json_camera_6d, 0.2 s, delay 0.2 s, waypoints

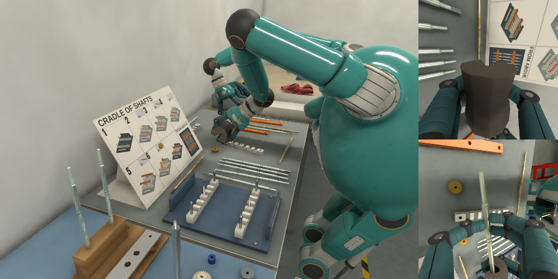R 110 -97 1193, 43 88 19, 80 -28 -53, 3, tips 0 -11 129, 12 8 130, -12 9 130. L 33 -18 1065, -65 54 54, -66 -75 -6, 13, tips 0 17 146, 12 -14 147, -12 -13 147. Base. Camera 554, 1 -90 -43
{"right": {"position": [0.110, -0.097, 1.193], "rotation": [0.411, -0.380, 0.829, 0.804, -0.278, -0.526], "gripper": 0.003, "thumb": [0.000, -0.011, 0.129], "index": [0.012, 0.008, 0.130], "middle": [-0.012, 0.009, 0.130]}, "left": {"position": [0.033, -0.018, 1.065], "rotation": [-0.375, 0.396, -0.838, -0.665, -0.745, -0.055], "gripper": 0.013, "thumb": [0.000, 0.017, 0.146], "index": [0.012, -0.014, 0.147], "middle": [-0.012, -0.013, 0.147]}, "base": [0.000, 0.000, 0.000]}

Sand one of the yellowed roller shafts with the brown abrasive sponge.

{"right": {"position": [0.110, -0.097, 1.192], "rotation": [0.411, -0.379, 0.829, 0.817, -0.250, -0.519], "gripper": 0.000, "thumb": [0.000, 0.005, 0.117], "index": [0.012, -0.005, 0.123], "middle": [-0.012, -0.008, 0.117]}, "left": {"position": [0.006, 0.013, 1.001], "rotation": [-0.375, 0.397, -0.838, -0.683, -0.730, -0.040], "gripper": 0.000, "thumb": [0.000, 0.013, 0.145], "index": [0.012, -0.012, 0.146], "middle": [-0.012, -0.011, 0.146]}, "base": [-0.001, -0.001, 0.000]}
